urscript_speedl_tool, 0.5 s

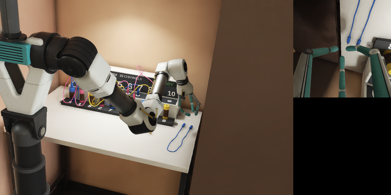R 299 764 1470, 39 90 19, -70 15 69, 26, tips 0 -19 199, 17 10 199, -17 10 199. Base. Camera 864, 3 43 90, 100 -8 0

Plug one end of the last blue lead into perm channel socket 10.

speedl(in_tool([0.012, 0.007, 0.021, -0.09, 0.13, -0.47]), a=5)
rq_move(217)
set_thumb([0.000, 0.000, 0.000])
set_index([0.000, 0.000, 0.000])
set_middle([0.000, 0.000, 0.000])
set_base([0.000, 0.000, 0.000])
